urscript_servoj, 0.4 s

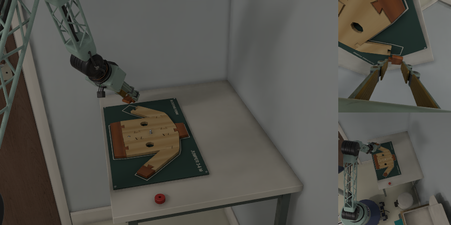R joints -66 44 114 29 -22 -15, 459 821 82, 43 53 -73, -77 64 1, 51. Torso joints 80. Base. Camera 359 -657 903, 15 83 -53, 98 -20 -3
servoj([-1.1537, 0.7624, 1.9849, 0.5020, -0.3779, -0.2552])
rq_move(182)
set_torso([0.080])
set_base([0.000, 0.000, 0.0000])

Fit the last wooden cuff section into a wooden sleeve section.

servoj([-1.1695, 0.7887, 1.9944, 0.5942, -0.4272, -0.2907])
rq_move(200)
